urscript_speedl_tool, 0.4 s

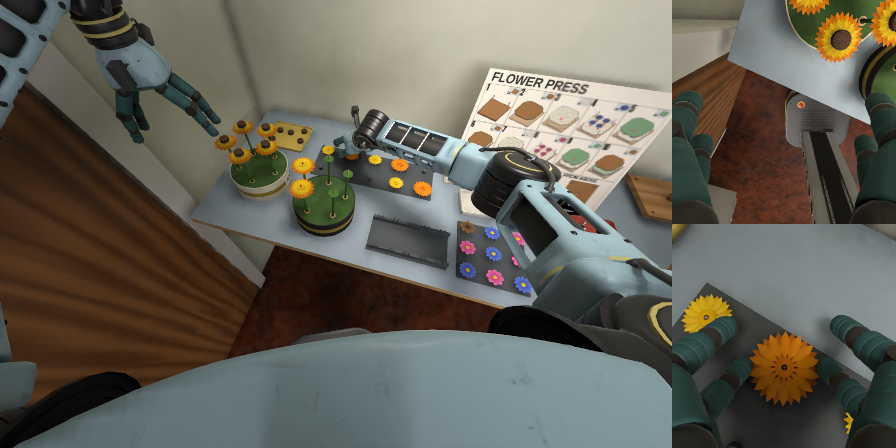R 49 516 597, -17 77 61, 96 0 27, 66, tips 19 -41 131, 19 41 131, -19 34 132, -19 -34 132. L -299 270 370, 0 100 0, 99 0 14, 112, tips 19 66 131, 19 -66 131, -19 -66 131, -19 66 131. Base. Camera 550, 0 86 51, 100 0 0

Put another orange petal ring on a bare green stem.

speedl(in_tool([0.048, -0.066, -0.122, 0.22, 0.00, -0.27]), a=5) # right
rq_move(104) # right
set_thumb([0.000, 0.000, 0.000]) # right
set_index([0.000, 0.000, 0.000]) # right
set_middle([0.000, 0.000, 0.000]) # right
set_ring([0.000, 0.000, 0.000]) # right
speedl(in_tool([0.000, 0.000, 0.000, 0.00, 0.00, 0.00]), a=5) # left
rq_move(0) # left
set_thumb([0.000, 0.000, 0.000]) # left
set_index([0.000, 0.000, 0.000]) # left
set_middle([0.000, 0.000, 0.000]) # left
set_ring([0.000, 0.000, 0.000]) # left
set_base([0.000, 0.000, 0.000])
